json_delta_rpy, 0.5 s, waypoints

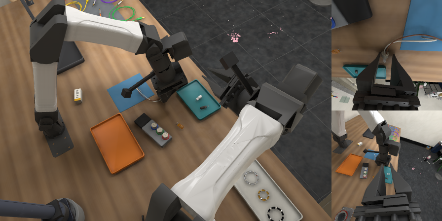R 463 6 287, -10 93 -36, 89 25 39, 18. L 415 206 13, 18 -4 -98, 19 98 -1, 32. Camera 225 -341 796, 18 52 -83, 86 -49 -12

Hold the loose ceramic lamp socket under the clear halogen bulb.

{"right": {"position": {"x": 0.1, "y": 0.2, "z": -0.5}, "rotation": {"roll": 0.0, "pitch": -0.3, "yaw": -0.2}}, "left": {"position": {"x": -8.7, "y": 4.9, "z": 75.0}, "rotation": {"roll": -1.1, "pitch": -3.4, "yaw": 0.3}}}
